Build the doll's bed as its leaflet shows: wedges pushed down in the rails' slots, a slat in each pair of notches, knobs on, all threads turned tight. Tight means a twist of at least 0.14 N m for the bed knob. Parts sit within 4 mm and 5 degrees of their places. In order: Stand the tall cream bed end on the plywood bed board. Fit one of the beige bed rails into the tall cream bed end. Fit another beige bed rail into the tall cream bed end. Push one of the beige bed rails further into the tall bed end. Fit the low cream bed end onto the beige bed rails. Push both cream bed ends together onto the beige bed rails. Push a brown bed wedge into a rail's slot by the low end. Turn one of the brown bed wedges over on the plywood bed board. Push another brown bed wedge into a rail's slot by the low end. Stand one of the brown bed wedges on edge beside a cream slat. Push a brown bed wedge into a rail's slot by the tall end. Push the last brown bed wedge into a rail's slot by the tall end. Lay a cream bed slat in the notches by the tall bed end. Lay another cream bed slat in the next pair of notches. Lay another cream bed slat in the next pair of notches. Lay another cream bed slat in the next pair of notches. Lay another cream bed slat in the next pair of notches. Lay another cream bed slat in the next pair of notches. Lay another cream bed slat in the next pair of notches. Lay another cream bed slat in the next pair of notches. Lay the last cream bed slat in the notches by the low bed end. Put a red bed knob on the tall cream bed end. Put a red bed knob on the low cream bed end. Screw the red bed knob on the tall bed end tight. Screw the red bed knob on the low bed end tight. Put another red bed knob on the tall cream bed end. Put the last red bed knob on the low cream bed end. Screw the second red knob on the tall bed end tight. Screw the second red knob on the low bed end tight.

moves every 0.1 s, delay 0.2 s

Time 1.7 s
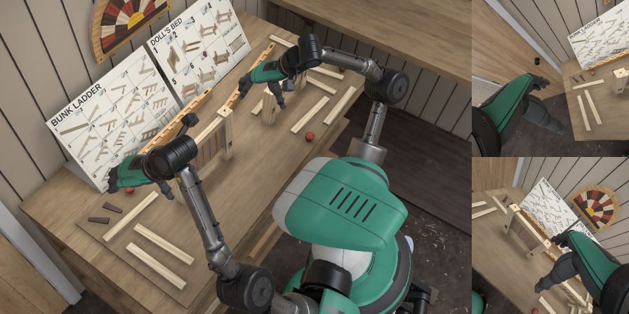C555 R519731460500600500406500535096t515488623i521606624m504606625r487607622l472604602e606732475 L452710378500600500594500465096t515512623i521394624m504394625r487393622l472396602e506729328

hold
R501497499 L502496500
R503490499e504490498 L503489499500500501500e498495503
R504481499500500501500e508480497 L505481498e497488502
R504474498e510472495 L505474498e501480505
R504473498501500501500e507470494 L503471498e507476512
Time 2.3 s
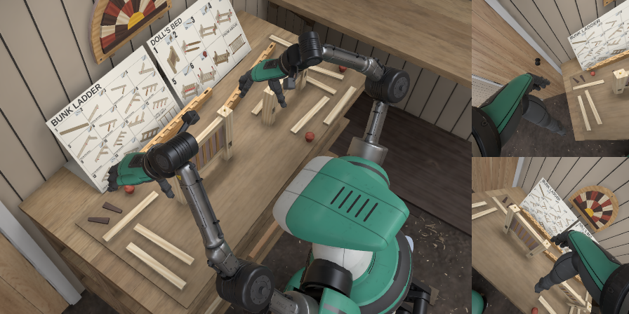C555 R519728460500600500406500535096t515488623i521606624m504606625r487607622l472604602e607730474 L452707378499600500594501465096t515512623i521394624m504394625r487393622l472396602e506728330

R501473500e506470494 L501472500500500500500e510475513
R499477501e505472496 L499478501e507477507
R499481501e504474497 L498481501e504480503
R499480500e504474497 L498480500e507478504
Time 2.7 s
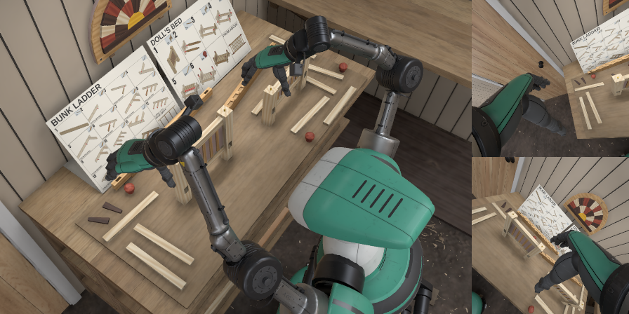C555 R521716459498600501406498535096t515488623i521606624m504606625r487607622l472604602e610717472 L454695377498600500594502465096t515512623i521394624m504394625r487393622l472396602e509718334

R499480500500500500500e504474497 L499480500e507478504
R500481500e504474497 L499481501e507478505
R499481501e503475497 L498481501e509478506
R498482501e502476498 L498482501e511477508
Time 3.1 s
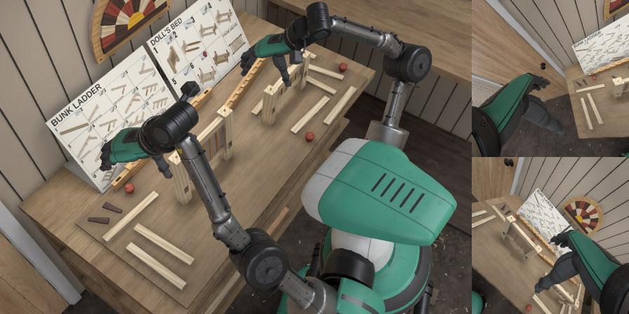C555 R520707459499600501406499535096t515488623i521606624m504606625r487607622l472604602e612706470 L454686377499600500594501465096t515512623i521394624m504394625r487393622l472396602e512708335

R497484501499500499500e501477499 L497485502e508479507
R497489501e502479500 L497490502500500499500e496489499
R497496501e502487502 L497497501e491497497
Re501497502 L497501499e494501499
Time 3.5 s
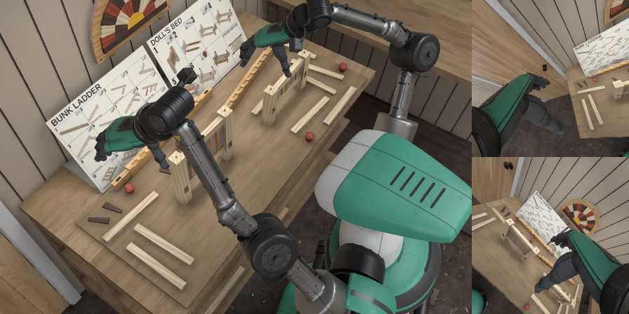C555 R520700460500600500406500535096t515488623i521606624m504606625r487607622l472604602e613696469 L453679378499600500594501465096t515512623i521394624m504394625r487393622l472396602e516699338

L498503500499500500500e500502502
Le502499501
hold
B500500499
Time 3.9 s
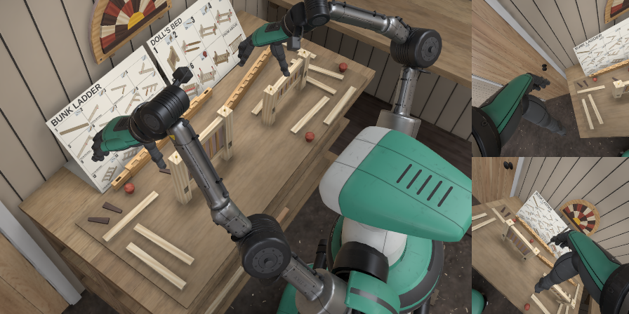C555 R519700460500600500406500535096t515488623i521606624m504606625r487607622l472604602e613693470 L451680378500600499594500465096t515512623i521394624m504394625r487393622l472396602e514698338

B504499491
B511497475
B519494457
L497501505 B524492444
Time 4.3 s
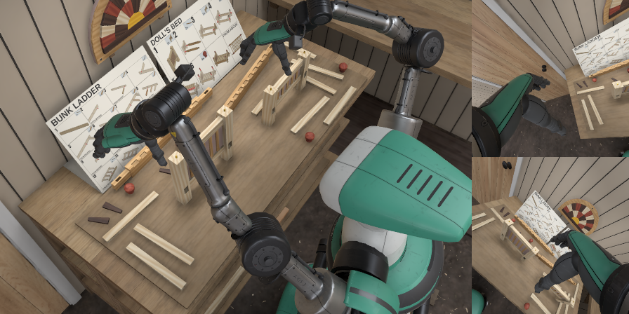C555 R520699461500600500407500537096t515488623i521606624m504606625r487607622l472604602e614693470 L452679380499600500593501463096t515512623i521394624m504394625r487393622l472396602e513698339

B527492440
B526492443
B521494452
B513496468
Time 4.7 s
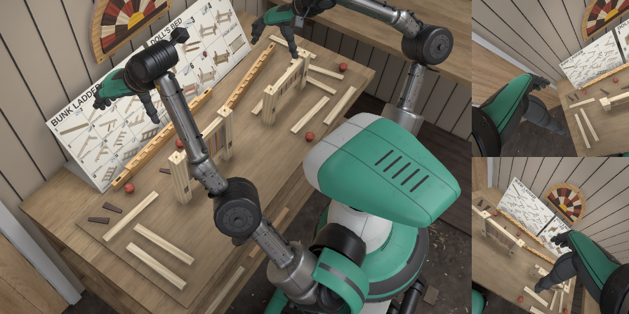C555 R527700481500600500414500552096t515488623i521606624m504606625r487607622l472604602e621693472 L446680412500600499586500449096t515512623i521394624m504394625r487393622l472396602e502698358

hold
hold
hold
R500499498
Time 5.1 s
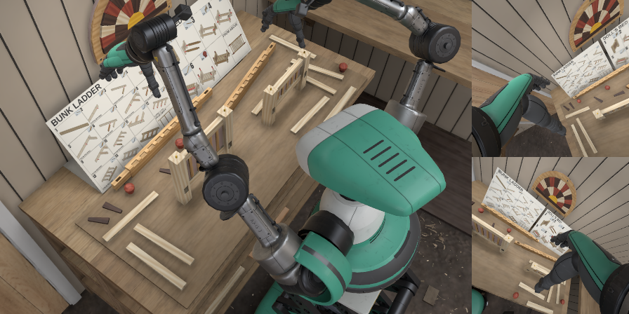C555 R532700489500600499419500558096t515488623i521606624m504606625r487607622l472604602e627693474 L446680427499600499582500442096t515512623i521394624m504394625r487393622l472396602e496698372

hold
hold
hold
hold
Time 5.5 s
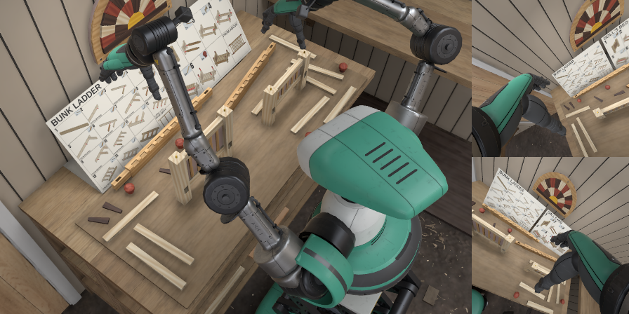C555 R532700488500600500418500558096t515488623i521606624m504606625r487607622l472604602e626693473 L446679425499600500582500442096t515512623i521394624m504394625r487393622l472396602e496698371

L502501499m500501500r500501500
L505511505500501500500t500494501i500506501m500506500r500506500l500504502
L508523511500502500500t500489501i500511501m500512500r500512500l500509504e468527492
L512535517500503500500t500489501i500512501m500512500r500512500e466533487
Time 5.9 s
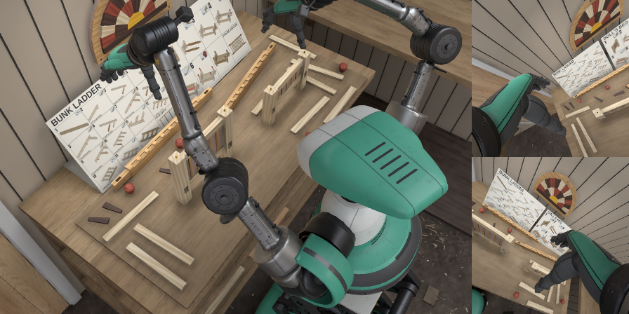C555 R533699488500600500418500558096t515488623i521606624m504606625r487607622l472604602e626693473 L447680426499600500582501442096t515512623i521394624m504394625r487394622l472396602e496699371

L517544520500504499500t500488500i500512500m500512500r500512500e469533487
L520549521500504499500t500488500i500511500m500512500r500512500l501505503e473533486
L522548521500504499500t500488500i500511500m500512500r500512500l501510503e480525484
R501500500 L522548522500504499500i500503500m500502500r500506500e486517483
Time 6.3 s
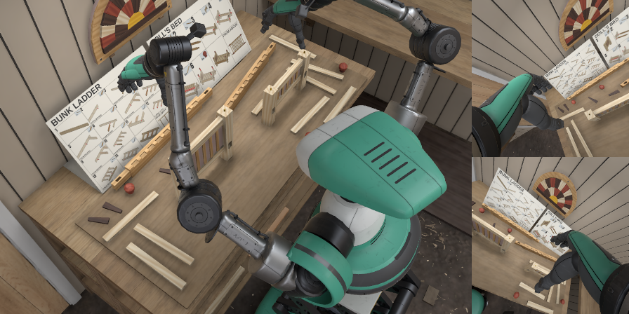C555 R532700488500600500418500558096t515488623i521606624m504606625r487607622l472604602e626693473 L453696433499600500579501438073t515498624i521410626m504409625r488409622l472404606e482712367

L521549522500504499500t499500500m500501500r500501500l500505501e489514485
L520549522500504499500t499500500i500501500m500501500r500501500l500504500e491514491
L520549522500504499500t501487499i500509500m500506500e492518499
L520549522500504499500t501500500i500501500m500501500r500501500l500501500
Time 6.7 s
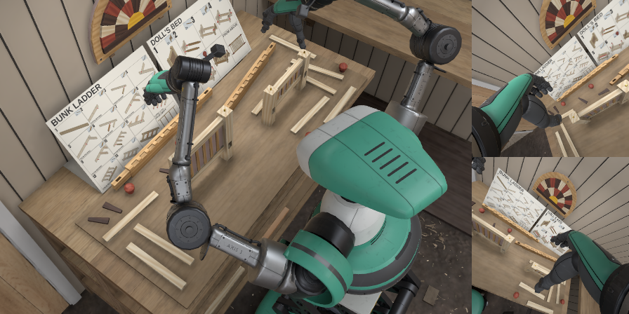C555 R532699488500600500418500558096t515488623i521606624m504606625r487607622l472604602e626693473 L462717443498600500575501434059t515490624i521416626m504415625r488417622l473414609e475720360

L520547522501505499500t500497500i500502500m500502500r500501500l500501500
L519547521501504500500t500505500i500498500
L518544520500503500500m500501500l500501500
L514540515500503500500
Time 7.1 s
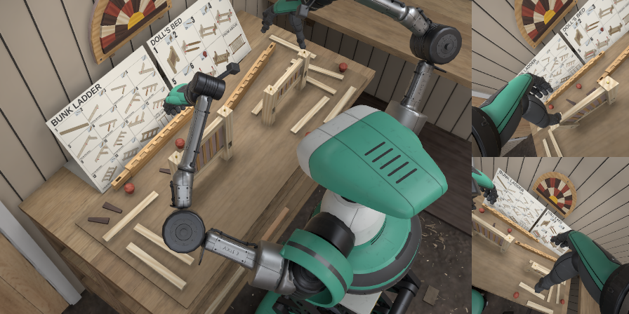C555 R532700488500600500418500558096t515488623i521606624m504606625r487607622l472604602e626693473 L470738452499600500571501429052t515486624i521419626m504419625r488418622l473416609e472729361

L510537510e497515500
L506531506
L502525502
L500515500
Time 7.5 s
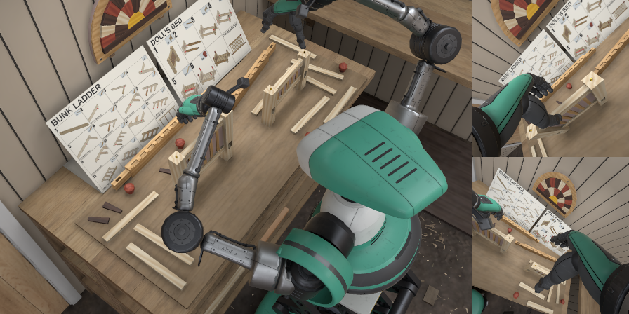C555 R532700488500600500419500558096t515488623i521606624m504606625r487607622l472604602e626693473 L476755458499600500568501427053t515487624i521419626m504419625r488418622l473417609e471737363

L500505500500501500500
hold
hold
hold
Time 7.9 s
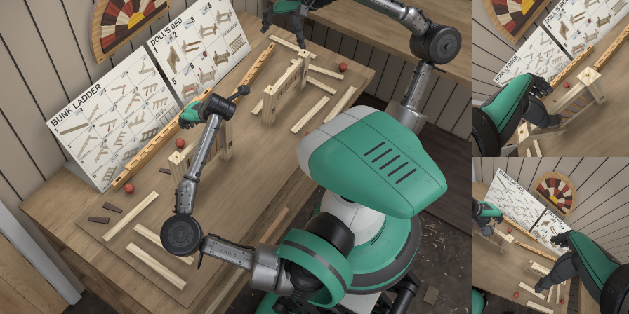C555 R532699488500600500418500558096t515488623i521606624m504606625r487607622l472604602e626693473 L476760459499600500568501426053t515488624i521419626m504419625r488418622l473417609e470741363

L500507499t500495500i500504500m500505500r500504500l500505500
L500514499i500505500r500505500
L500518499t500495500i500505500m500505500r500505500l500505500
L501517499t500496500i500506500m500505500r500505500l500505500
L501512500t500496500i500506500m500505500r500505500l500505500
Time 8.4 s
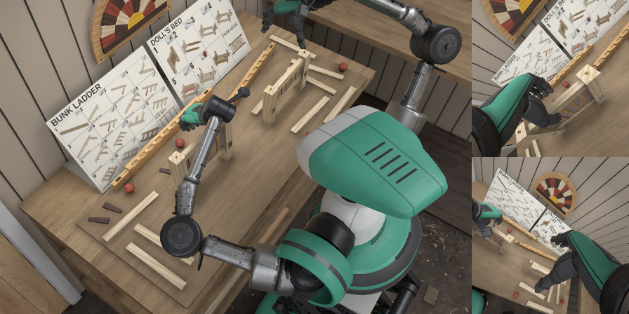C555 R532699488500600500418500558096t515488623i521606624m504606625r487607622l472604602e626693473 L476763459499600500568501426047t515484624i521422626m504423625r488421622l473421609e470742362

L500507500501500500500i500506500m500505500r500505500l500505500
Lt500496500i500506500m500505500r500505500l500505500
Lt500496500i500506500m500505500r500505500l500505500
Lt500496500i500506500m500505500r500505500l500505500
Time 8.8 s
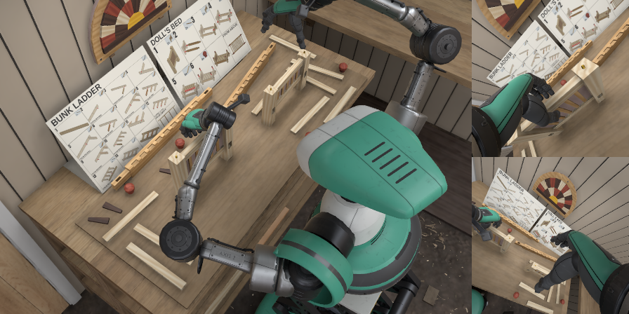C555 R532699488500600500418500558096t515488623i521606624m504606625r487607622l472604602e626693473 L476769459499600501568501426036t515480624i521429626m504429625r488427622l473427609e469745361

Lt499496500i500506500m500505500r500505500l500505500
Lt499496500i500506500m500505500r500505500l500505500
Lt500496500i500506500m500505500r500505500l500505500
Lt500495500i500507500m500505500r500505500l500505500
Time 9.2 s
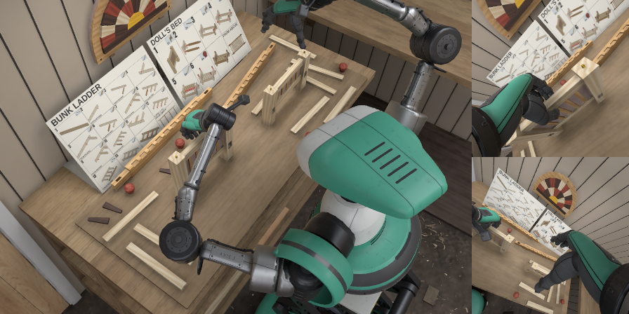C555 R532699488500600500418500558096t515488623i521606624m504606625r487607622l472604602e626693473 L476769458499600501568501426025t515476624i521436626m504435625r488433622l472433609e469745361

Lt500495500i500501499m500505500r500505500l500505500
L501500499t500500499m500505500r500505500l500505500
Lt500501500i500500499m500505500r500505500l500505500
Lt500498500i500503500m500501500r500506500l500505500
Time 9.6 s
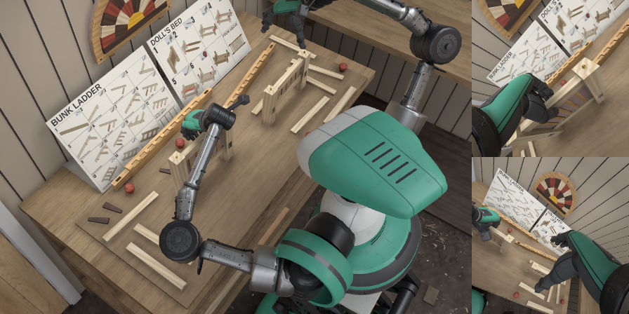C555 R532699488500600500418500558096t515488623i521606624m504606625r487607622l472604602e626693473 L476769459499600501568502426017t515472625i521441626m504441626r488439622l472439609e469745361

Lt501483496i500509498m500502498r500505500
Lt503469489i499515494m500505496
Lt504462483i499520491m500509495r501505498
Lt504465484r501507497
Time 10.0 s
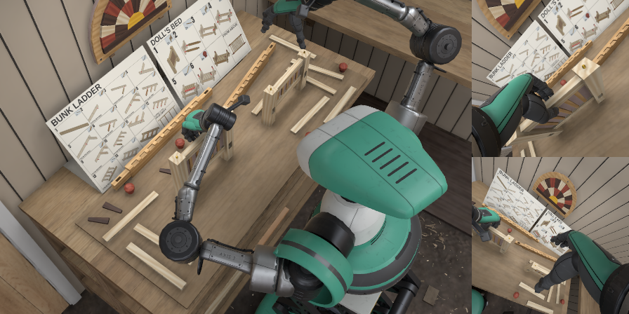C555 R532699488500600500418500558096t515488623i521606624m504606625r487607622l472604602e626693473 L476769458499600501568502426015t515472625i521441626m504443626r488446622l472445609e469745361

Lt504465484i498521491m501510496l500501500
Lt504465485
Lt503465484i497513495
hold
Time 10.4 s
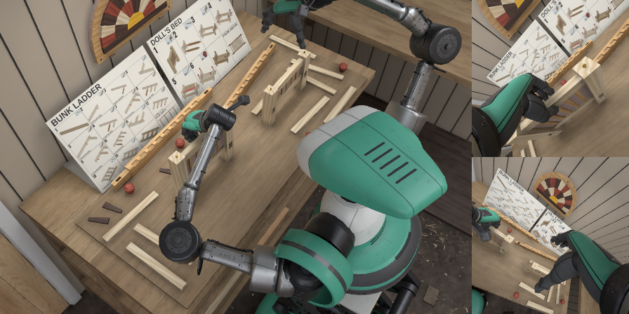C555 R532699488500600500418500558096t515488623i521606624m504606625r487607622l472604602e626693473 L476769458499600501568502426012t517469624i523441626m504444625r488446622l472445609e469745360

Lt502465484r501506497
Lt501466484m500510495
Lt500466484
hold
